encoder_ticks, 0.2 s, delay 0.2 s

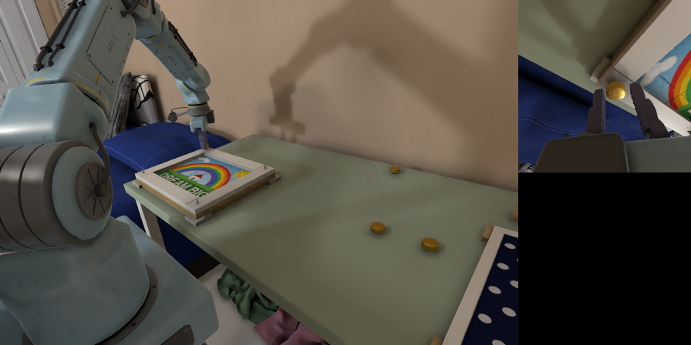R joints -47 50 -11 82 -4 57 58, 519 393 57, 0 0 -100, -65 -76 0, 31. Torso joints 472. Base. Camera 46 -381 341, 60 67 -42, 71 -70 -10
1514,2621,1924,2976,2001,2698,2709,31,472,0,0,2048

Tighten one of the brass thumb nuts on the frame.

1592,2607,2074,2998,1855,2676,2256,31,472,0,0,2048
